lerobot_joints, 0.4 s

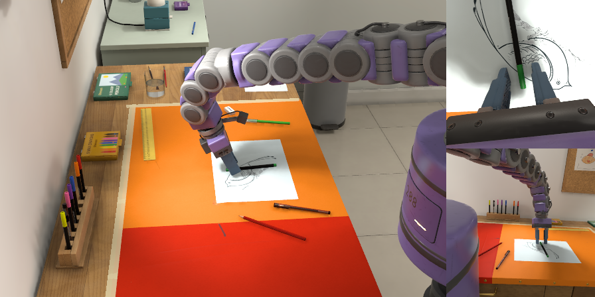R joints 46 34 -6 1 -16 31 -32, 468 -433 768, -42 0 -91, 0 100 0, 34. Torso joints 143. Base. Camera 719 873 1651, -14 -84 -53, -99 17 0
{"j1.pos": 46.3, "j2.pos": 34.1, "j3.pos": -6.0, "j4.pos": 1.3, "j5.pos": -16.0, "j6.pos": 31.2, "j7.pos": -32.0, "grip.pos": 36, "t1.pos": 142.8, "forward.pos": 0.0, "left.pos": 0.0, "turn_left.pos": 0.0}

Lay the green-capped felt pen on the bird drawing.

{"j1.pos": 46.4, "j2.pos": 32.3, "j3.pos": -6.1, "j4.pos": 3.1, "j5.pos": -14.9, "j6.pos": 30.6, "j7.pos": -31.5, "grip.pos": 36, "t1.pos": 142.9, "forward.pos": 0.0, "left.pos": 0.0, "turn_left.pos": 0.0}
